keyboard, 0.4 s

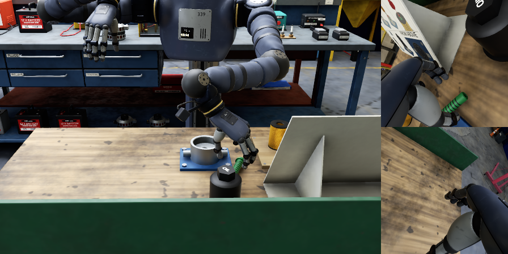R -242 261 1056, 0 100 0, -21 0 -98, 96, tips 15 -12 123, 21 106 124, 4 106 125, -13 107 122, -28 104 102. L 115 483 817, 9 98 17, -86 -1 51, 60, tips 15 -9 124, 24 -84 125, 6 -85 125, -10 -40 66, -21 -39 60. Camera 551, 0 43 90, 100 -1 0

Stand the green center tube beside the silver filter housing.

L> f8 w1 q5 l1
